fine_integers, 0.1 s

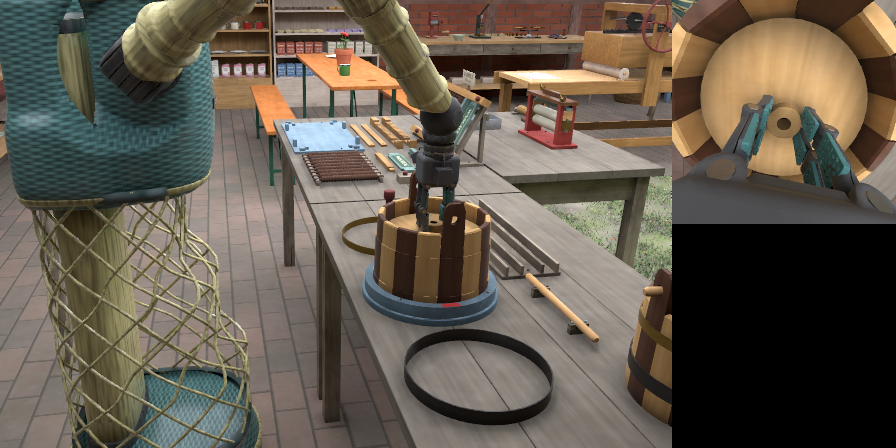R 682 -355 175, 0 0 -100, 100 7 0, 38. Base. Camera 329 -1619 666, 10 93 -36, 99 -11 1
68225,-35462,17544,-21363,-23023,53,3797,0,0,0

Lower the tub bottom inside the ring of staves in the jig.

68264,-35422,13795,-21365,-23010,20,2824,-2,1,-3
